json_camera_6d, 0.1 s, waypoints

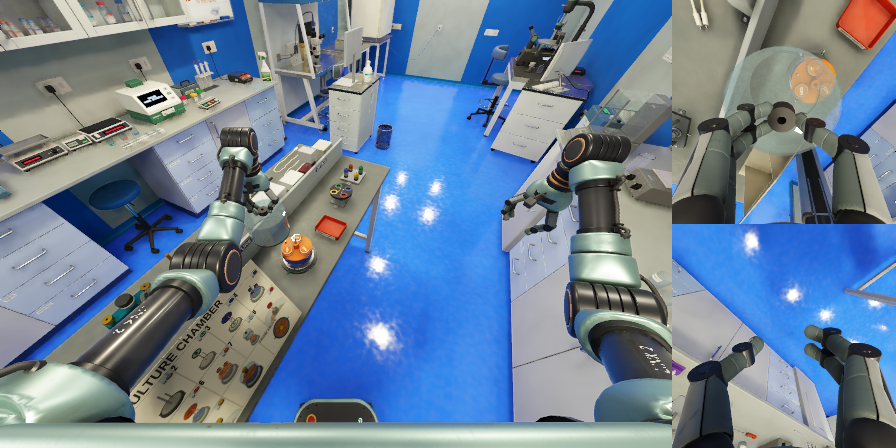R 526 -5 641, 2 60 80, -46 -70 54, 45, tips 0 -31 146, 12 30 147, -12 31 147. L -239 -49 734, 0 67 75, 100 1 -1, 22, tips 0 20 145, 12 -20 146, -12 -19 146. Base. Head 0 48. Camera 808, 0 -67 -75
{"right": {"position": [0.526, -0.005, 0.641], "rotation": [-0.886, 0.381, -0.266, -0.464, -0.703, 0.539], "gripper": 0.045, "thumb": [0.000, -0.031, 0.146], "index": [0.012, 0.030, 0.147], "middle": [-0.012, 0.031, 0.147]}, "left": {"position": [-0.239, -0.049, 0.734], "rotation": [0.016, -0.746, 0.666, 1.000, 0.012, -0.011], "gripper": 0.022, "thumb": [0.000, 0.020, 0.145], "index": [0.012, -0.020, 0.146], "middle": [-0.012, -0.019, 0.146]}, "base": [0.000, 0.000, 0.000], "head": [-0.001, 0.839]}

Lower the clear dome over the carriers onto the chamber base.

{"right": {"position": [0.524, -0.006, 0.640], "rotation": [-0.886, 0.379, -0.267, -0.464, -0.699, 0.544], "gripper": 0.044, "thumb": [0.000, -0.031, 0.146], "index": [0.012, 0.030, 0.147], "middle": [-0.012, 0.030, 0.147]}, "left": {"position": [-0.241, -0.049, 0.735], "rotation": [0.016, -0.749, 0.663, 1.000, 0.009, -0.013], "gripper": 0.007, "thumb": [0.000, 0.006, 0.140], "index": [0.012, -0.008, 0.141], "middle": [-0.012, -0.009, 0.143]}, "base": [-0.006, -0.004, -0.036], "head": [0.002, 0.839]}
